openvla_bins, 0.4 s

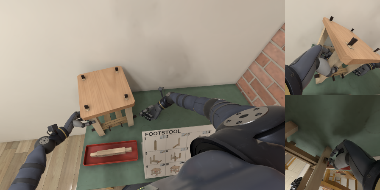R -9 125 858, -94 29 -17, 4 60 80, 0, tips 16 37 122, 16 56 123, 7 43 72, -10 40 64, -21 39 58. L -264 121 704, 85 1 53, 35 74 -57, 30, tips 15 -24 124, 21 -68 126, 4 -69 125, -12 -69 122, -28 -64 109. Base. Head -32 52. Camera 834, 0 -62 -79

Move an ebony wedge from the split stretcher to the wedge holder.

122 129 128 127 129 127 28 128 128 128 128 128 128 128 128 128 128 128 128 128 128 128 128 128 128 128 128 128 41 128 128 128 128 128 128 128 128 128 128 128 128 128 128 128 128 128 128 128 128
